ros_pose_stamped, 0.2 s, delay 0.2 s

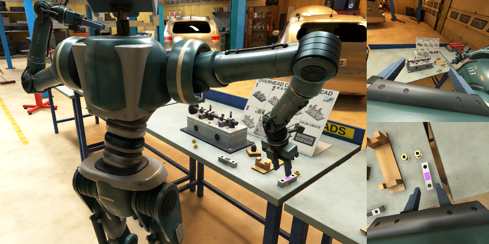R 235 -472 67, 30 -17 -94, -52 -85 -1, 38. L 239 270 531, 55 -77 -31, -81 -58 0, 110. Base. Camera -661 -530 554, 84 41 -35, 43 -90 -1
right_pose: {position: {x: 0.2346, y: -0.4721, z: 0.0671}, orientation: {x: 0.947, y: -0.269, z: 0.168, w: 0.042}}
right_gripper: {position: 0.0384}
left_pose: {position: {x: 0.2390, y: 0.2697, z: 0.5314}, orientation: {x: 0.720, y: -0.371, z: 0.521, w: 0.269}}
left_gripper: {position: 0.1100}
base: {forward: 0.0000, left: 0.0000, turn_left: 0.000}

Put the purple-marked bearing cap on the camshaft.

right_pose: {position: {x: 0.2400, y: -0.4766, z: 0.0569}, orientation: {x: 0.948, y: -0.268, z: 0.168, w: 0.043}}
left_pose: {position: {x: 0.2387, y: 0.2700, z: 0.5314}, orientation: {x: 0.720, y: -0.371, z: 0.521, w: 0.269}}
